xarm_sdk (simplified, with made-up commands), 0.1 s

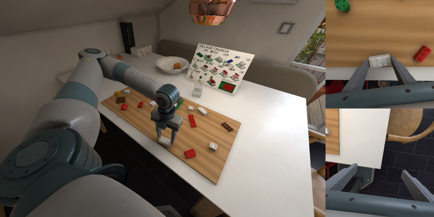R 420 -311 331, 0 0 -100, 0 -100 0, 128. L 398 254 50, 0 0 -100, 15 -99 0, 65. Base. Head 38 43. Camera 119 51 575, 57 45 -69, 62 -78 0
right.set_servo_cartesian([419.9, -310.5, 330.8, -180.0, 0.1, 0.0])
right.set_gripper_position(850)
left.set_servo_cartesian([397.6, 254.2, 49.6, -180.0, 0.0, 8.8])
left.set_gripper_position(430)
base.move(0.0, 0.0, 0.0)
head.move(38.4, 43.2)

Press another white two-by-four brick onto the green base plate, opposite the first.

right.set_servo_cartesian([420.2, -310.5, 330.7, -180.0, 0.1, 0.0])
left.set_servo_cartesian([397.7, 253.5, 40.9, -180.0, 0.0, 8.8])
base.move(0.1, 0.0, 0.0)
